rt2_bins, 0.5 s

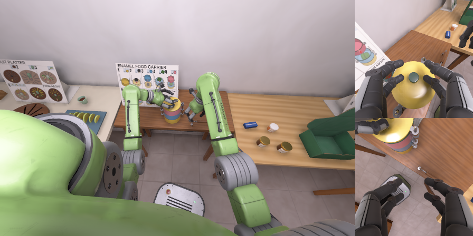R 509 59 193, 8 11 -99, 76 -65 -1, 45, tips 19 -31 147, 18 30 146, -18 30 146, -18 -31 146. L 580 218 190, 58 -56 -59, -69 -72 -1, 43, tips 19 30 147, 18 -29 147, -18 -30 147, -18 29 147. Base. Camera 100 24 774, 52 17 -84, 32 -95 0

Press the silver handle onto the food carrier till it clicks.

0 128 128 128 128 128 128 163 128 128 128 128 128 128 128 128 128 128 128 128 105 149 150 128 128 128 167 128 128 128 128 128 128 128 128 128 128 128 128 128 128 128
